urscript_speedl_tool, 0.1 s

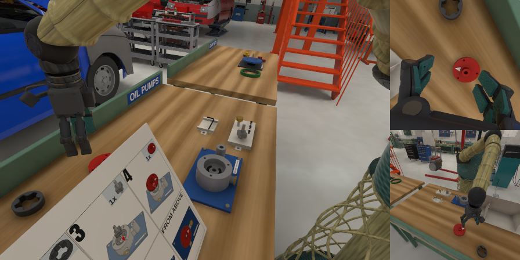R -261 327 424, 1 100 0, -29 0 96, 86. Base. Camera 477, 4 55 84, 100 -8 0

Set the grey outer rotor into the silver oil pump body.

speedl(in_tool([0.247, -0.100, 0.112, 0.00, 0.00, 0.00]), a=5)
rq_move(59)
set_base([0.000, 0.000, 0.00])
